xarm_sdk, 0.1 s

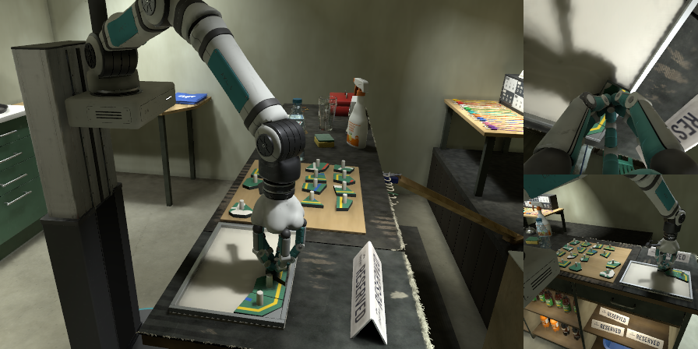R 567 -429 46, -1 0 -100, 85 -52 -1, 7, tips 0 -10 147, 11 -3 147, 7 10 147, -7 10 147, -11 -3 147. Base. Camera 614 -1094 505, -11 92 -38, 99 12 0
arm.set_servo_cartesian([567.1, -429.4, 46.1, -179.6, 0.3, 58.5])
arm.set_gripper_position(39)
arm.move_thumb(0.0, -10.5, 146.8)
arm.move_index(10.8, -3.4, 146.7)
arm.move_middle(7.1, 10.0, 146.7)
arm.move_ring(-6.9, 10.1, 146.7)
arm.move_little(-11.3, -3.3, 146.9)
base.move(0.0, 0.0, 0.0)

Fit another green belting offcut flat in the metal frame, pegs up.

arm.set_servo_cartesian([567.4, -429.7, 39.7, -179.7, 0.3, 58.6])
arm.set_gripper_position(0)
arm.move_thumb(0.0, 0.4, 140.8)
arm.move_index(-1.3, 0.4, 139.6)
arm.move_middle(-0.9, -0.3, 139.5)
arm.move_ring(2.1, -2.9, 137.7)
arm.move_little(-1.2, -0.3, 140.9)
